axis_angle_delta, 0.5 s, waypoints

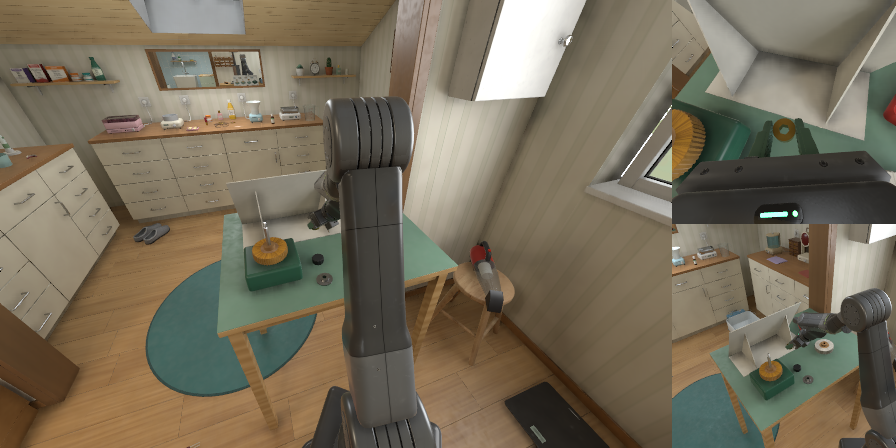R 575 332 110, 34 61 -72, 87 -49 0, 31. Base. Camera -85 29 613, 78 26 -57, 32 -95 0

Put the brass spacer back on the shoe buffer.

position: -13.7 7.3 12.6; rotation: 0.00 -0.02 1.00 19.2; gripper: 0.0
base: 0.0 0.0 0.0
